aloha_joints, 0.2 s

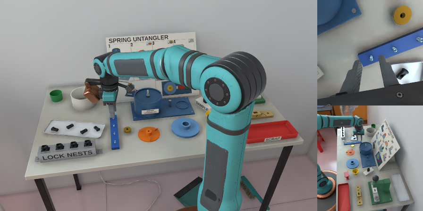R joints -21 -2 114 0 68 -47, 574 199 47, 0 0 -100, -93 38 0, 33. Base. Camera -351 371 771, 74 -30 -60, -38 -93 0
[-0.370, -0.038, 1.991, 0.000, 1.187, -0.812, 0.30, 0.000, 0.000, 0.000]

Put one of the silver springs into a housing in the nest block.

[-0.371, -0.037, 1.993, -0.001, 1.183, -0.811, 0.30, 0.000, 0.000, 0.000]
